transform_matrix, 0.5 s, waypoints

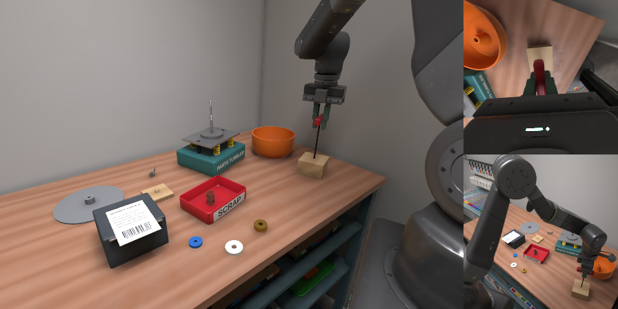R 366 -416 166, 0 0 -100, -100 -2 0, 16. Base. Camera 183 348 402, 50 -76 -42, -83 -56 0
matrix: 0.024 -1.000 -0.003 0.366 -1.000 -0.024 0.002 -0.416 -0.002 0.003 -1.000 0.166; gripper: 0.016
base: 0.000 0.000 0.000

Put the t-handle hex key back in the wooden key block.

matrix: 0.024 -1.000 0.003 0.366 -1.000 -0.024 0.000 -0.416 0.001 -0.003 -1.000 0.147; gripper: 0.044
